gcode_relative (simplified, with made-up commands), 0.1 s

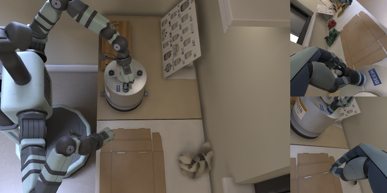R 359 -265 1047, 0 0 -100, 83 56 0, 0, tips 13 37 104, 14 46 105, 5 37 57, -8 35 50. L 477 -21 1051, 4 -6 -100, -22 97 -6, 16, tips 11 -23 104, 20 -50 105, 4 -53 105, -8 -36 48. Base. Camera 372 -599 2264, 14 38 -91, 99 -14 9

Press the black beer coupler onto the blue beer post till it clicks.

T1 G91 G1 X0.0 Y0.0 Z0.0 A0.0 B0.0 C0.0 S0.4
T2 G91 G1 X0.2 Y0.4 Z1.3 A0.0 B0.0 C0.0 S1.3
